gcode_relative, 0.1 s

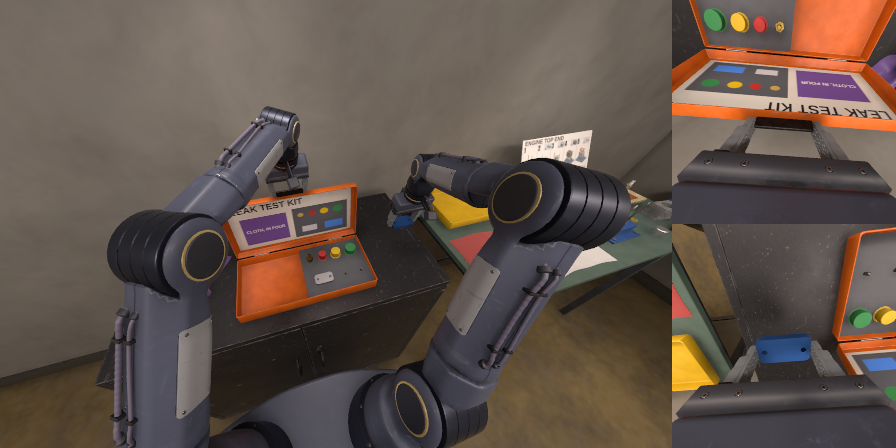R 499 -380 144, 21 0 -98, 1 100 0, 73. L 610 -44 256, 33 0 -94, 1 100 0, 80. Base. Camera 51 -24 651, 68 -20 -70, -28 -96 0

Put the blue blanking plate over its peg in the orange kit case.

T1 G91 G1 X-6.5 Y-3.4 Z2.2 A0.0 B0.0 C0.0 S68.8
T2 G91 G1 X6.4 Y-0.5 Z-1.1 A0.0 B0.0 C0.0 S75.8
